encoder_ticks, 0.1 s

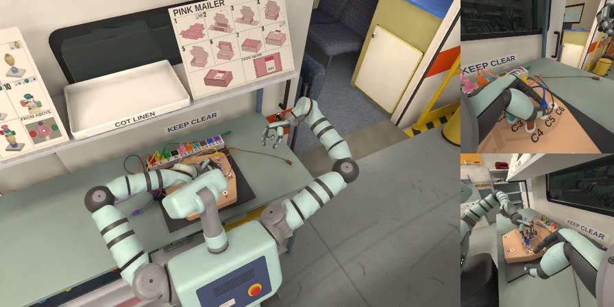R joints 87 117 -51 90 -47 113 129, 432 -362 199, -51 57 -64, 74 67 0, 16, tips 13 19 104, 13 59 105, 5 37 62. L joints 136 46 -90 113 80 -37 120, 480 -156 88, -30 -63 -72, -91 41 2, 2, tips 13 -28 104, 14 -47 105, 6 -38 53. Torso joints 57. Base. Camera -223 124 1096, 58 -28 -76, -45 -89 -2
3034,3384,1468,3073,1511,3330,3519,16,13,19,104,13,59,105,5,37,62,3594,2571,1027,3339,2960,1632,3416,2,13,-28,104,14,-47,105,6,-38,53,57,0,0,2048

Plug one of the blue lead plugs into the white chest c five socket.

3034,3384,1468,3073,1511,3330,3519,16,13,19,104,13,60,105,5,37,62,3587,2569,1027,3341,2947,1631,3424,0,15,-48,95,18,-27,95,6,-38,53,57,0,0,2048
